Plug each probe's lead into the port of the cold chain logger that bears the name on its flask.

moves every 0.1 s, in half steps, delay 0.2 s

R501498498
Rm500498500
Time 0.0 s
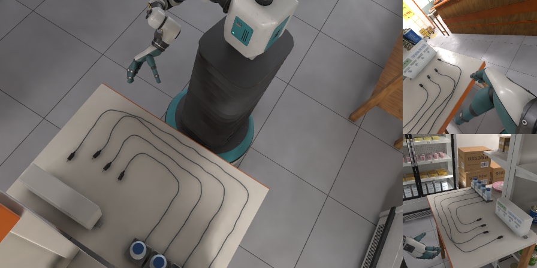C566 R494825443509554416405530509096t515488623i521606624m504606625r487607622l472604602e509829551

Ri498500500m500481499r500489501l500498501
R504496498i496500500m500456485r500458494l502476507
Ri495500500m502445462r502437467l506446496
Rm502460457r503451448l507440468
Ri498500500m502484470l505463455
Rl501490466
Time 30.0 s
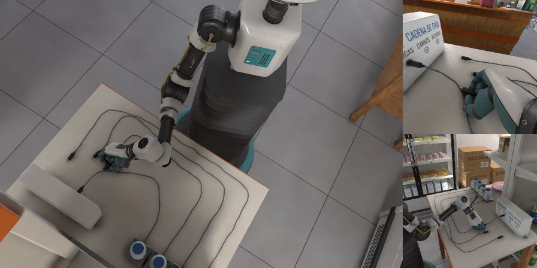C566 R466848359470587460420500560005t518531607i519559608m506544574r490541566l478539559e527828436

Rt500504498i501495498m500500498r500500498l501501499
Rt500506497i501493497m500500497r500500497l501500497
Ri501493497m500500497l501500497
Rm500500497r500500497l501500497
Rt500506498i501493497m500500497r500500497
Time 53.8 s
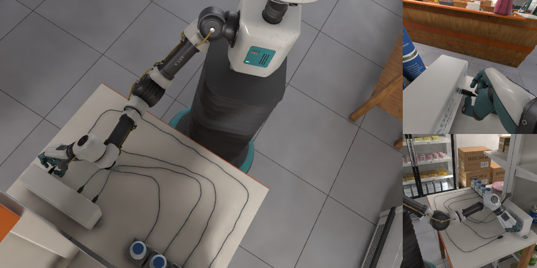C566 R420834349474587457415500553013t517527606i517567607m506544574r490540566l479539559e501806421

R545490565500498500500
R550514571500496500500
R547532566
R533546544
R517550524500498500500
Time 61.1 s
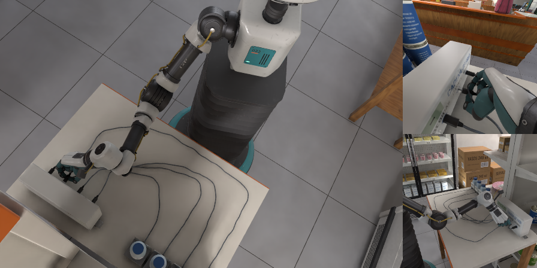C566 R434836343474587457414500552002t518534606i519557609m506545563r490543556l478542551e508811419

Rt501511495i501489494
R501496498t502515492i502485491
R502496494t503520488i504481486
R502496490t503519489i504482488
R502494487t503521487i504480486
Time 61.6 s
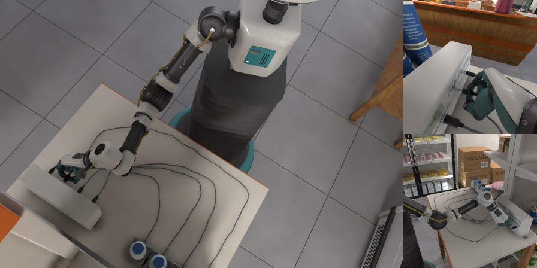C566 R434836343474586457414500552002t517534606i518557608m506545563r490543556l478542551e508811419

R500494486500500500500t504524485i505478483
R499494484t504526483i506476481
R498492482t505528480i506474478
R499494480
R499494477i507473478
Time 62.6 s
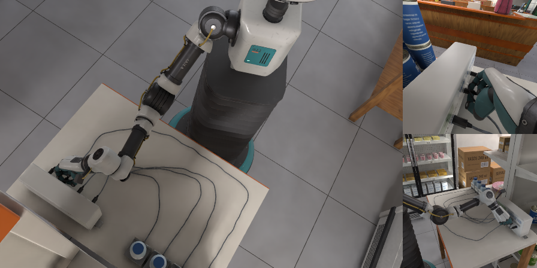C566 R433836339474587458415500553000t515536605i518558609m506545563r490543556l478542551e510807413

R494494481
R494496484
R496496488
R498496492
R499496497
R502496501
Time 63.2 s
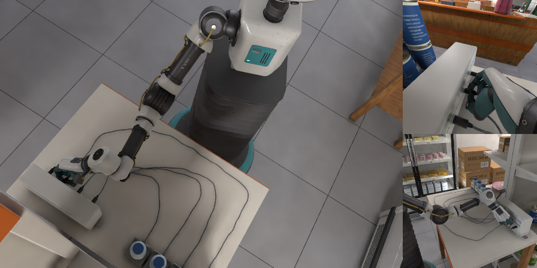C566 R433836339474587458415500553000t514537605i518558609m506545563r490543556l478542551e510807413

R503496502
R503496502
hold
hold
R505496503
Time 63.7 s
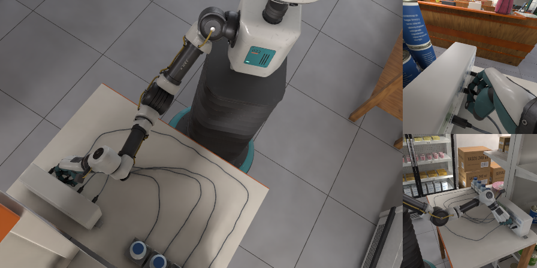C566 R433836339474587457415500552000t515536606i518558609m506545563r490543556l478542551e509808415

R505496506
hold
hold
hold
Rt504520488i505479485m500500502r500499502l500499501
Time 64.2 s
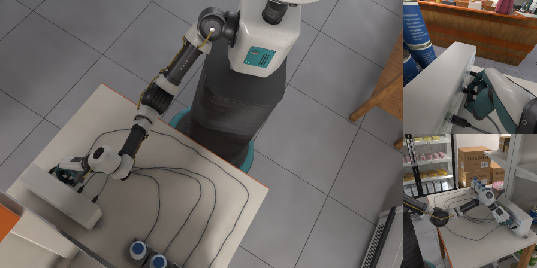C566 R433836339474587457415500552000t516536606i518558609m506545563r490543556l478542551e509809415

Rt502505497i501495495m500500506r500499504l501499502
Rt501493501i499507499m500497509r500497507l501498507
Rt501490502i499509499m500499505r500498507
Rt501490502i499509500m500500502r500499505
Rt500496500i499507500m500500502l500500502
R502498501t500500499m500500504r500500502
R502496501t499495499i499509500l500499501
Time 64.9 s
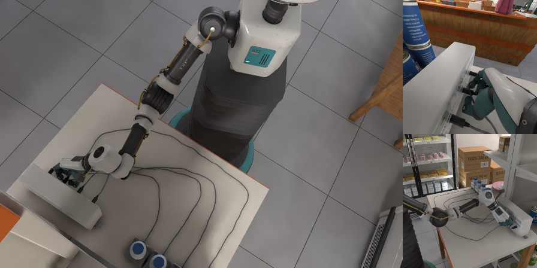C566 R433836340474587457414500552013t518527608i517566607m506543571r490540564l479540558e509809416

R503490502t496485505i497520505
R504480505t497486506i498520506
R506466509t497491504i498516504
R509454511496500502500t499495502i499508502
R514440522491500506500t500499500i499503501
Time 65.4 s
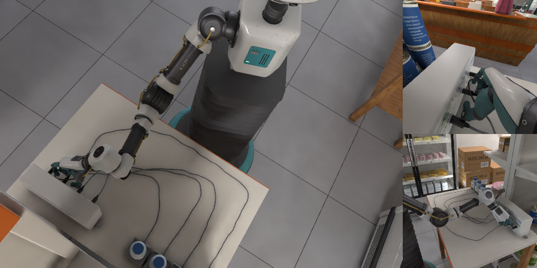C566 R433835340474587457415500552035t515515611i515586612m506543574r490540566l479539560e509809416

R521430536486500510500t501500500i500498501
R531428550482500512500i501493500
R537430559479500512500i501491499
R540434562476500513500i501493499
R539438559476500513500
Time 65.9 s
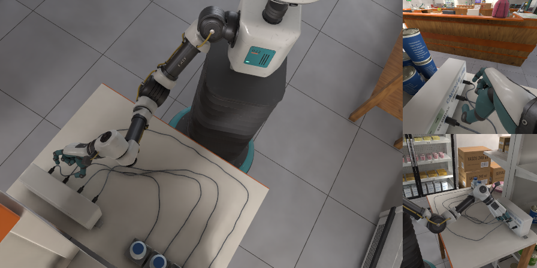C566 R437820347469580449415500552040t515511613i514590614m506543574r490540566l479539560e505813426

R534446553478500514500
R528454544479500512500i500499500
R521466534480500511500
R516476523484500509500
R509486511
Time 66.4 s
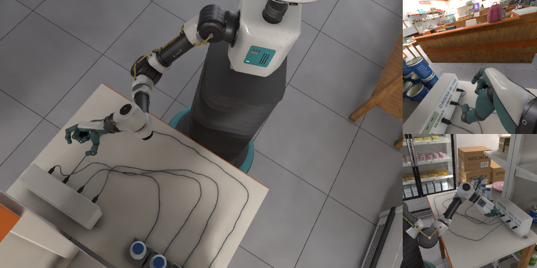C566 R446804361460564434415500552037t515511613i515583613m506543574r490540566l479539560e497814448

hold
hold
hold
hold
hold
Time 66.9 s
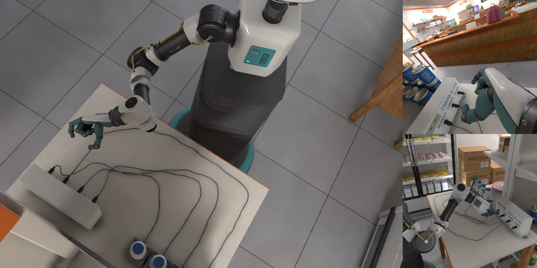C566 R447801364458558430415500552036t515512613i515582613m506543574r490540566l479539560e494813454

R504498498499500502500
hold
hold
hold
hold
hold
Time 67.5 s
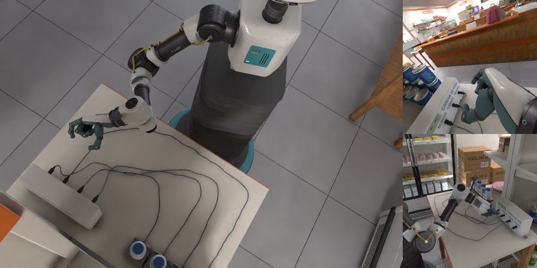C566 R448801364457557430415500552036t515512613i515582613m506543574r490540566l479539560e495813454

hold
hold
hold
hold
hold
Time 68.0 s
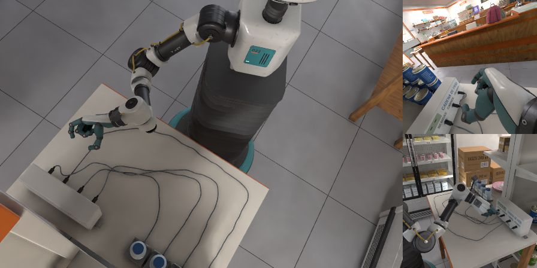C566 R447801364457557430415500552036t515512613i515582613m506543574r490540566l479539560e495813454

hold
hold
hold
hold
hold
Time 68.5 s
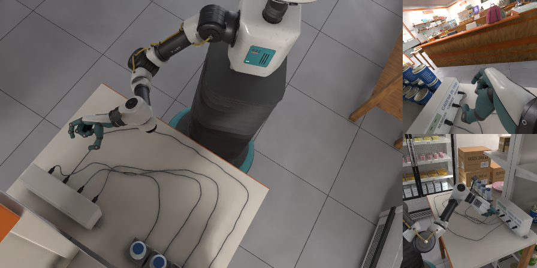C566 R447801364457557430415500552036t515512613i515582613m506543574r490540566l479539560e495813454

done
